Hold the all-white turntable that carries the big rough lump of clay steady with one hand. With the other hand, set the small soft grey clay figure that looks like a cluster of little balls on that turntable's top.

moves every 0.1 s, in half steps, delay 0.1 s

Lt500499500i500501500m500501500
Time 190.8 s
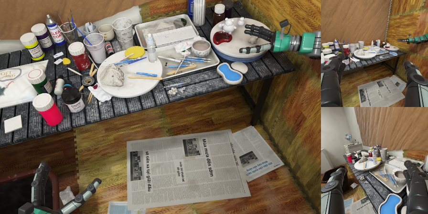C551 R563661455405507530531510594126t500425646i512574647m488574647e629609392 L428651320529507595596498471126t500575645i512426647m488426647e405584244

R496500499499502497500t500506500i500494500m500494500 L500504506501500504500t500494500i500506500m500506500
R487502495498504495500t500512500i500489500m500489500 L500510519501502509500t500488500i500512500m500512500
R475504493493506489500i500489500m500489500 L497518537501504515500t500488500i500512500m500512500
R461508490491508482500t500510499i500490499m500490499 L496526554500506523500t500490500i500511500m500511500
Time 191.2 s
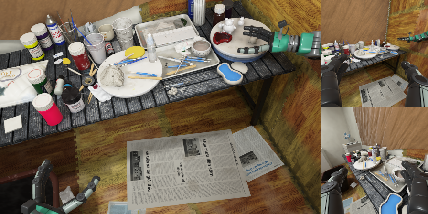C551 R560662455406511533534511593111t500435646i512564647m488564647e628605391 L428653324530508595595504470111t500565646i512437647m488437647e405585248

R448510484489512477500t500507500i500489500m500489500 L497532569502506530500t500493500i500511500m500511500
R441510481487514472500t500506500i500489500m500489500 L498536578503506535500t500495500i500511500m500511500
R437512480483514469500t500505500i500488500m500488500 L497538582501506539500t500495500i500511500m500511500
R438512482483514469500t500506500i500489500m500489500 L494538583501506539500t500494500i500511500m500511500
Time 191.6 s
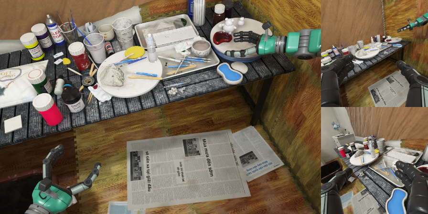C551 R550664452413529539544512589094t500442646i512553647m488553647e623596388 L428660338533513594590524465093t500558646i512448647m488448647e406589259

R435514479483514469500t500507500i500489500m500489500 L496540583501506539500t500493500i500511500m500511500
R436510482485514469500t500508500i500488500m500488500 L498540584501506539500t500492500i500511500m500511500
R435512481485514469500t500509500i500489500m500489500 L496538583501506539500t500491500i500511500m500511500
R434510483485514469500t500509500i500495500m500495500 L496538583499506538500t500491500i500505500m500505500
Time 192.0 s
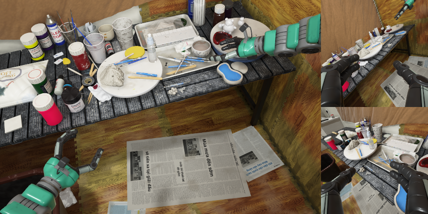C551 R536668448425550543555511582073t500450646i512540647m488540647e609584384 L427669356534521592578549460073t500550646i512460647m488460647e409593275

R435510481483516469500t500509500i500496500m500496500 L496538583501506539500t500491500i500504500m500504500
R435514481483516469500t500508500 L496538583501506539500t500492500
R440514483487514472500t500500499 L497536573501504534500t500500499
R448512486489512477500t500503499i500495499m500495499 L497526563502504530500t500497499i500505499m500505499
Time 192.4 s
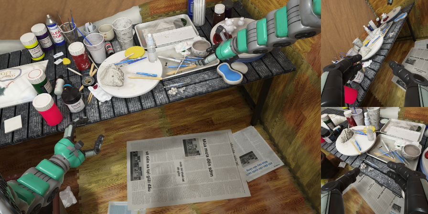C551 R523671444443569544566507575058t500460646i512535647m488535647e588574382 L426678374533529590559568456058t500540646i512465647m488465647e414598290

R455508488490510481500t500503500i500499500m500499500 L498524552501502526500t500497500i500501500m500501500
R461508490491508482500t500503500i500499500m500499500 L498524548500502523500t500497500i500501500m500501500
R468510493493508485500t500506500i500497500m500497500 L498520542500502519500t500494500i500503500m500503500
R472510494492508487500t500503500i500501500m500501500e414496478 L498518535500502517500t500499500i500499500m500499500
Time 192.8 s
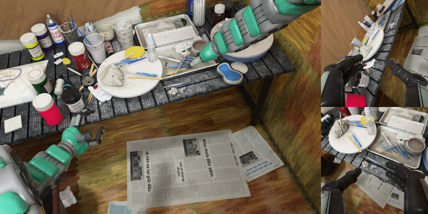C551 R514673442456579542572503570053t500462645i512533647m488533647e565567380 L425683385531533589545578455054t500538646i512467647m488467647e417602298

R472510494494506487500t500502500 L499516532500502517500t500498500
R470508494493506489500 L499514534500502517500
R470510494493506489500 L497514537500502517500
R470516494492508487500 L498518542502502518500
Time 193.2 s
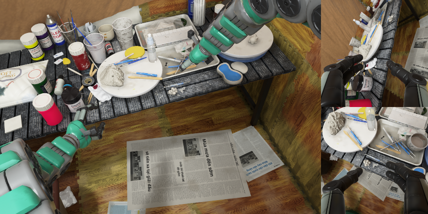C551 R509675441466585540575499566051t500465645i512533647m488533647e547567374 L425687392529537588534582455052t500535645i512466647m488466647e420605304

R468518493492508487500 L498522542502502520500
R467520491492508487500 L500524542501504522500
R458530494492508487500 L500528555501506526500
R447548494492508487500 L498536571501506532500
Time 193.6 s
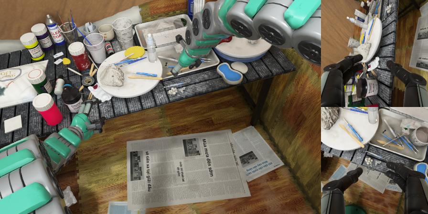C551 R502680438478591537578494562051t500465645i512534647m488534647e537574369 L425691402527540588519587455052t500535645i512466647m488466647e422610309

R451558502496506492500 L496536577503506535500
R462566506 L497536569501504532500
R480556510 L498524554503502527500
R488542509 L500520536502500518500
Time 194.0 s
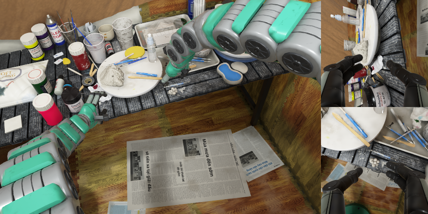C551 R493693438485593535580490560051t500465645i512534647m488534647e532586373 L424699417522545587496589455052t500535645i512466647m488466647e425620316

R496522505 L500510519500500511500
hold
hold
hold
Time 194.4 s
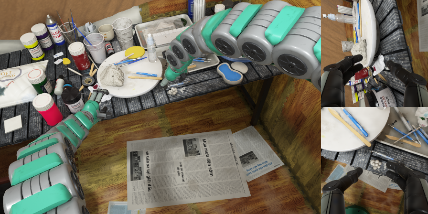C551 R492696439484592535580491560051t500465645i512534647m488534647e532591376 L424701421519546587490589455052t500535645i512466647m488466647e427623319

hold
hold
hold
R501514504 L502510513t500495500i500505500m500505500
R501530509 L505520527
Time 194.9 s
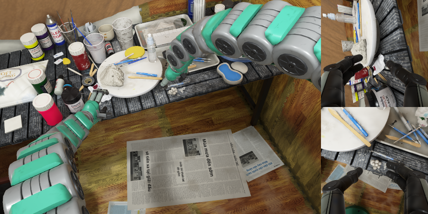C551 R493697439484592535580491560051t500465645i512534647m488534647e532591376 L424701421519546587490589456052t500535645i512466647m488466647e427623319

R502550511 L511526542t500495500i500505500m500505500
R504560514499500502500 L514526550t500498500i500501500m500501500
R502556513 L516516552t500495499i500504499m500504499
R499548508t500503500i500497500m500497500 L513506547t500495500i500505500m500505500
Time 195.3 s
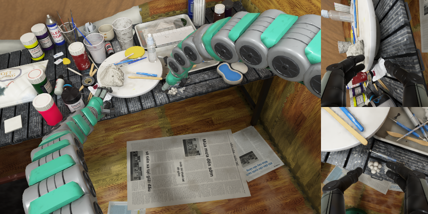C551 R493707442484593534580492560051t500465645i512534647m488534647e533599380 L426705430519546587490589455043t500530646i512471647m488471647e429632323

R497536508t500508500i500492500m500492500 L509504539t500495500
R496528505t500512500i500488500m500488500 L508502532t500496500i500504500m500504500
R499516504t500512500i500488500m500488500 L504500518t500495500i500505500m500505500
Rt500501500i500499500m500499500 Lt500495500i500505500m500505500
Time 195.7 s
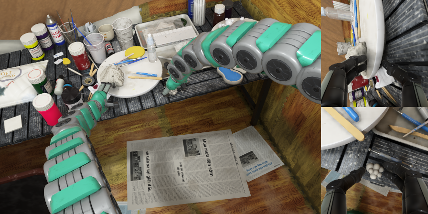C551 R492715443483592534580492560035t500473645i512526647m488526647e533607383 L428706438519546587490589455032t500525645i512476646m488476646e433637329

R500502500t500501500i500499500m500498500 Lt500496500i500505500m500505500
Rt500502499i500498499m500497499 Lt500496500i500505500m500505500
Rm500497500 Lt500496500i500505500m500505500
Lt500496500i500505500m500505500
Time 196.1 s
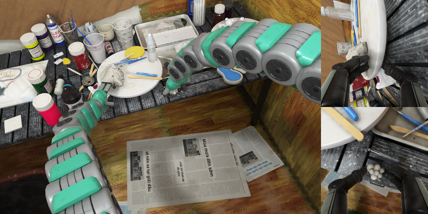C551 R493715444483592535580492560031t500476645i512524646m488524646e533607383 L428706438519546587490589455021t500519645i512481646m488481646e434638329

Rt500502500 Lt500496500i500505500m500505500
R498500499 Lt500499500i500501500m500501500
R498490499 Lt500496499i500503499m500503499
R498478499 Lt500493497i500505498m500505498
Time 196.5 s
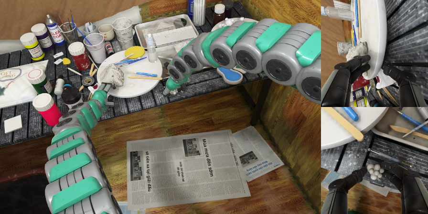C551 R493715443483592534580492560030t500476645i512523646m488524647e533607383 L427706438519545587490589456017t500518646i512483647m488483647e434638329

R499460502 Lt500492496i500507497m500507497
R496446501i500499500e503464491 Lt500491496i500508497m500508497
R485436501e500460489 Lt500492497
R474434501e493462491 Li500507498m500507498
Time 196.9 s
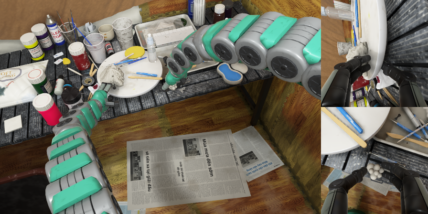C551 R491704443483592535580492560030t500476646i512523646m488523647e533599381 L428706438519545587490589456015t500516645i512484646m488484646e434638329

R473446503
R478466503
R487486500
hold
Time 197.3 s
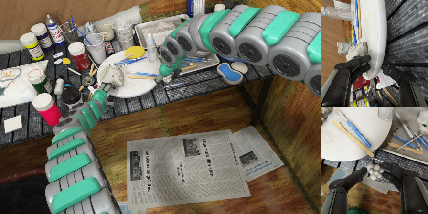C551 R487695444483592535580492560030t500476646i512523646m488523647e531595380 L428706438519545587490589456015t500516645i512484646m488484646e434638329

hold
L500500500500500500500
hold
R497500501
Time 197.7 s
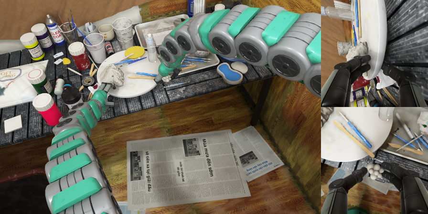C551 R486695444483592534580492560030t500476646i512523646m488523647e531594380 L428706438519545587490589456015t500516645i512484646m488484646e434638329

R487498502
R472498501502500501500
R453496502
R436494507504498501500
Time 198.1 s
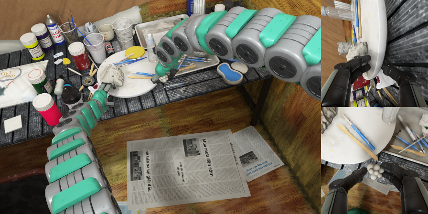C551 R482695444483592535580492560030t500476646i512523646m488523647e529596380 L428706438519545587490589456015t500516645i512484646m488484646e434638329

R424494505505498504500
R418494505507498505500
R418496505507498505500
R420494506505498504500
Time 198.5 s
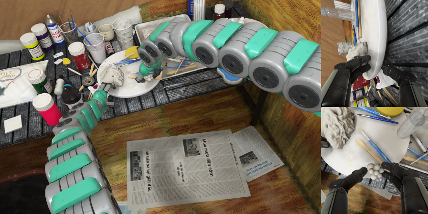C551 R464693446481590538579492561030t500476646i512523646m488523647e519604380 L428706438519545587490589456015t500516645i512484646m488484646e434638329

R425506503
R439514506
R463524504e467544492
R485528501504500501500e479514493
